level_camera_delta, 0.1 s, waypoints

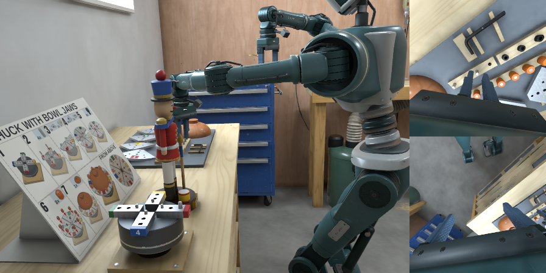R 255 120 1455, 0 100 0, -59 0 -81, 110. L -104 346 1303, -1 100 -1, -78 -1 -62, 20. Base. Camera 403, -1 26 97, 100 6 0

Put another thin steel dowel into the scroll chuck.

L501511501 B500500500
